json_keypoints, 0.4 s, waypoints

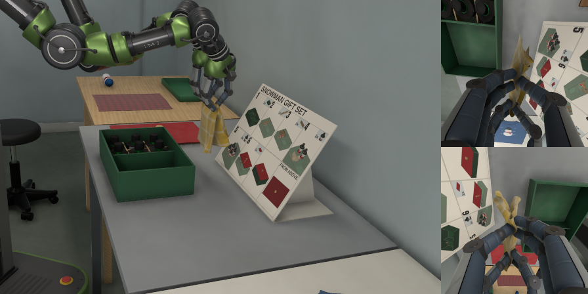R 675 99 250, -10 8 -99, -70 -71 1, 0, tips 0 -8 145, 12 7 145, -12 4 147. L 630 159 254, 5 -11 -99, 80 59 -3, 0, tips 0 10 145, 12 -5 146, -12 -4 148. Base. Camera 996 -1148 636, -21 91 -37, 96 26 8
{"right": {"points": [686.4, 89.7, 369.6, 681.8, 105.9, 250.3, 667.8, 91.7, 250.6], "thumb": [0.0, -8.2, 144.7], "index": [11.5, 6.6, 145.0], "middle": [-11.5, 3.7, 147.4]}, "left": {"points": [624.7, 173.0, 373.2, 638.2, 165.3, 253.8, 622.1, 153.4, 254.5], "thumb": [0.0, 10.0, 145.4], "index": [11.5, -5.4, 145.8], "middle": [-11.5, -3.6, 147.9]}, "base": [0.0, 0.0, 0.000]}

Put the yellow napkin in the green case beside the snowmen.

{"right": {"points": [669.3, 70.0, 296.0, 665.1, 87.2, 176.9, 651.1, 72.9, 177.0], "thumb": [0.0, 12.3, 133.6], "index": [11.5, -5.9, 139.1], "middle": [-11.5, -15.6, 137.6]}, "left": {"points": [606.1, 157.6, 296.4, 620.6, 150.0, 177.1, 604.0, 137.9, 177.6], "thumb": [0.0, -10.9, 134.7], "index": [11.5, 9.2, 138.3], "middle": [-11.5, 16.1, 137.8]}, "base": [-0.1, 0.1, 0.000]}
